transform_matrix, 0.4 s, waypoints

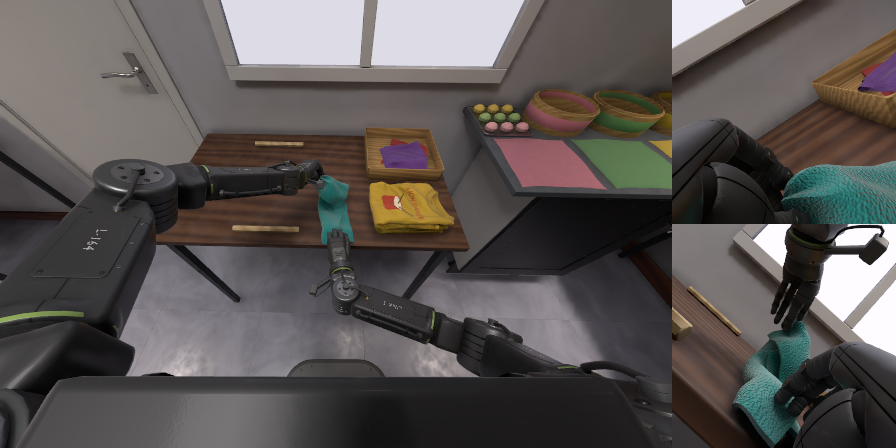R 485 12 779, 64 8 -77, 76 9 64, 44, tips 13 11 105, 18 68 106, 4 67 105, -11 68 102, -23 70 92. L 690 54 861, 28 -29 -92, -94 12 -32, 7, tips 14 -29 104, 18 -50 107, 3 -47 105, -11 -41 103, -23 -42 92. Base. Head 0 54. Camera 127 0 1383, 59 0 -81, 0 -100 0
right matrix: -0.116 0.763 0.636 0.485 0.993 0.088 0.076 0.012 0.002 0.641 -0.768 0.779; gripper: 0.044; thumb: 0.013 0.011 0.105; index: 0.018 0.068 0.106; middle: 0.004 0.067 0.105; ring: -0.011 0.068 0.102; little: -0.023 0.070 0.092
left matrix: -0.204 -0.939 0.278 0.690 -0.949 0.120 -0.290 0.054 0.239 -0.323 -0.916 0.861; gripper: 0.007; thumb: 0.014 -0.029 0.104; index: 0.018 -0.050 0.107; middle: 0.003 -0.047 0.105; ring: -0.011 -0.041 0.103; little: -0.023 -0.042 0.092
base: 0.000 0.000 0.000
head: 0.002 0.941

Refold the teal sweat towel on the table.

right matrix: -0.118 0.763 0.635 0.498 0.993 0.089 0.078 0.016 0.003 0.640 -0.769 0.780; index: 0.018 0.067 0.106; middle: 0.004 0.068 0.106
left matrix: -0.204 -0.938 0.279 0.690 -0.950 0.121 -0.290 0.054 0.238 -0.324 -0.916 0.861; gripper: 0.000; thumb: 0.015 -0.050 0.095; index: 0.017 -0.034 0.100; middle: 0.004 -0.042 0.103
head: 0.004 0.940
